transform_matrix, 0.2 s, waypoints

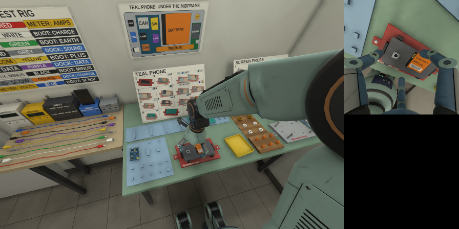R 335 23 861, -1 0 -100, -1 -100 0, 90, tips 0 -53 146, 46 27 147, -46 27 146. Base. Head -14 46. Camera 62 190 1396, 68 -17 -72, -25 -97 0
matrix: 1.000 -0.005 -0.006 0.335 -0.005 -1.000 0.000 0.023 -0.006 0.000 -1.000 0.861; gripper: 0.090; thumb: 0.000 -0.053 0.146; index: 0.046 0.027 0.147; middle: -0.046 0.027 0.146
base: 0.000 0.000 0.000
head: -0.248 0.798

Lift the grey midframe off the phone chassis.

matrix: 1.000 -0.005 -0.007 0.335 -0.005 -1.000 0.001 0.023 -0.007 -0.001 -1.000 0.852
head: -0.249 0.798
